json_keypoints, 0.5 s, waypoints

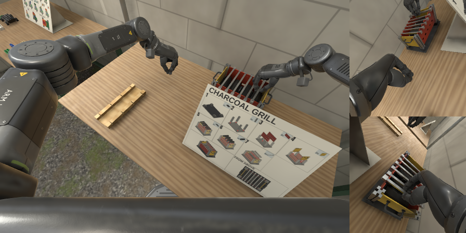R 529 -375 938, 3 -2 -100, 54 84 0, 4, tips 16 35 125, 24 54 125, 7 53 125, -10 43 56, -22 42 51. L 607 22 967, 0 0 -100, -31 95 0, 0, tips 14 -40 124, 23 -48 125, 6 -50 125, -10 -41 61, -22 -40 55. Base. Head 0 58. Camera 63 -2 1456, 53 0 -85, 0 -100 0
{"right": {"points": [525.7, -373.4, 1057.6, 522.8, -385.3, 937.6, 535.6, -365.3, 937.7], "thumb": [16.1, 35.0, 124.7], "index": [23.9, 54.5, 125.4], "middle": [6.8, 52.9, 125.4], "ring": [-9.9, 43.1, 55.8], "little": [-21.9, 42.0, 51.1]}, "left": {"points": [606.8, 23.0, 1087.5, 604.1, 32.0, 967.4, 610.2, 13.0, 967.5], "thumb": [14.0, -40.0, 124.2], "index": [23.3, -47.6, 124.8], "middle": [6.2, -49.8, 124.7], "ring": [-9.6, -40.9, 60.8], "little": [-21.6, -39.6, 55.4]}, "base": [0.0, 0.0, 0.000], "head": [0.001, 1.013]}

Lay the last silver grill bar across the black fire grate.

{"right": {"points": [524.6, -373.9, 1046.4, 523.1, -384.8, 926.5, 534.1, -367.8, 926.6], "thumb": [16.3, 44.9, 121.7], "index": [23.0, 50.9, 124.0], "middle": [6.0, 46.5, 122.0], "ring": [-10.0, 43.4, 55.7], "little": [-21.2, 41.2, 51.7]}, "left": {"points": [606.8, 22.8, 1087.5, 604.0, 31.8, 967.5, 610.2, 12.8, 967.6], "thumb": [14.8, -44.0, 123.1], "index": [23.6, -49.6, 124.7], "middle": [6.0, -47.8, 124.2], "ring": [-9.7, -41.0, 61.0], "little": [-21.4, -39.6, 55.4]}, "base": [0.0, 0.2, 0.000]}
